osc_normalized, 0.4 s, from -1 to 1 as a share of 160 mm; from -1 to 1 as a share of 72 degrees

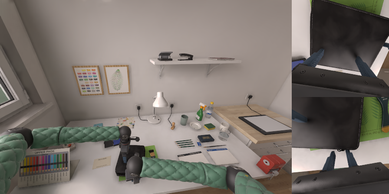R 504 129 42, 20 7 -98, 35 -94 0, 32. L 634 225 79, -1 0 -100, -100 -10 1, 100. Base. Camera 151 16 791, 89 13 -43, 14 -99 0

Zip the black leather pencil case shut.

[-0.002, 0.166, 0.000, 0.001, 0.002, -0.162, 0.42, 0.000, -0.002, 0.000, 0.000, 0.000, 0.000, -0.82, 0.000, 0.000, 0.000]
